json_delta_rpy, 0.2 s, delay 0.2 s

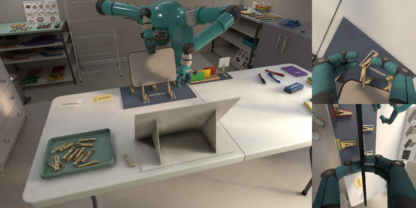R 436 92 980, 27 26 -93, 71 60 38, 1, tips 0 -11 129, 12 7 130, -12 7 131. L 456 304 814, 8 -10 -99, 96 -27 10, 25, tips 0 22 129, 12 -20 130, -12 -20 130. Base. Camera 1514 666 1451, -73 -38 -57, -44 90 -3

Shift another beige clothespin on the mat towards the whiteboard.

{"left": {"position": {"x": 11.7, "y": -17.5, "z": -13.6}, "rotation": {"roll": 1.9, "pitch": 1.7, "yaw": -12.3}}}
